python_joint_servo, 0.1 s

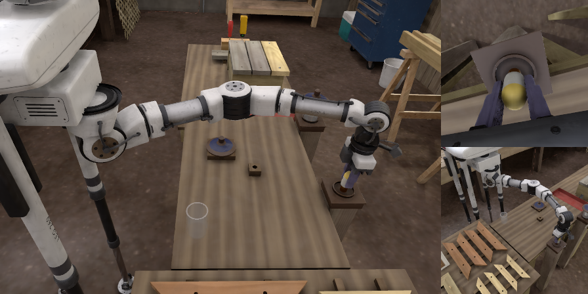R joints -26 94 89 49 -93 -94 -19, 920 17 89, 0 0 -100, -8 -100 0, 27. Torso joints 600. Base. Camera 479 -608 720, 7 77 -63, 100 -5 5
arm.servo_j([-0.458, 1.647, 1.554, 0.864, -1.618, -1.638, -0.325])
arm.gripper.move(0.027)
torso.move(0.600)
base.move(0.000, 0.000, 0.000)

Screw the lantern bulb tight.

arm.servo_j([-0.456, 1.651, 1.563, 0.858, -1.631, -1.631, 0.193])
arm.gripper.move(0.001)
torso.move(0.599)
